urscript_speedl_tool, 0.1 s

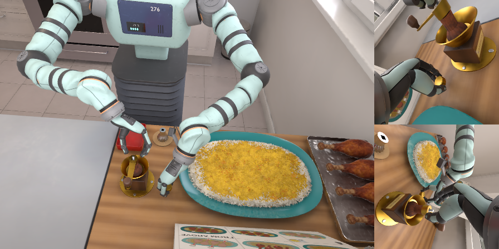R -107 576 401, -1 89 -46, 100 -3 -8, 34, tips 13 16 104, 18 63 105, 4 63 105. L -9 688 353, 0 100 0, 58 0 82, 17, tips 13 -24 104, 19 -55 106, 3 -53 106. Base. Camera 728, 5 75 66, 100 -7 0

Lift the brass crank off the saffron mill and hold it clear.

speedl(in_tool([0.006, 0.000, 0.078, 0.00, 0.00, 0.00]), a=5) # right
rq_move(147) # right
set_thumb([0.000, 0.000, 0.000]) # right
set_index([0.000, 0.000, 0.000]) # right
set_middle([0.000, 0.000, 0.000]) # right
speedl(in_tool([-0.005, 0.001, 0.065, 0.02, -0.02, 0.06]), a=5) # left
rq_move(247) # left
set_thumb([0.000, 0.000, 0.000]) # left
set_index([0.000, 0.000, 0.000]) # left
set_middle([0.000, 0.000, 0.000]) # left
set_base([0.000, 0.000, 0.00])
